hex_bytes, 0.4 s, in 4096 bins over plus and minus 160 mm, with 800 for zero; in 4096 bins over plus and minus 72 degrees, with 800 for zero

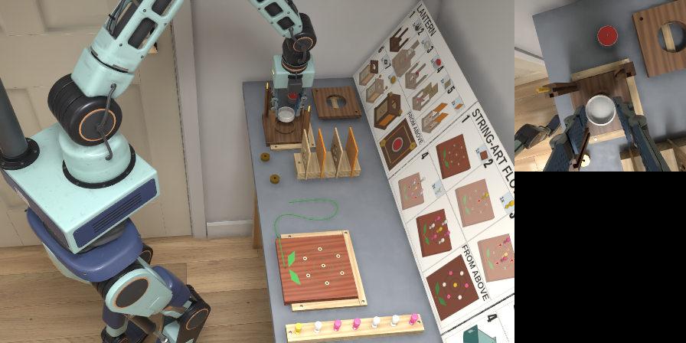R 109 976 1083, -2 98 20, 99 0 10, 46. Base. Camera 1061, 2 75 66, 100 -3 0

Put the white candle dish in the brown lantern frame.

7DC7FF8B3800800800AFD800800800
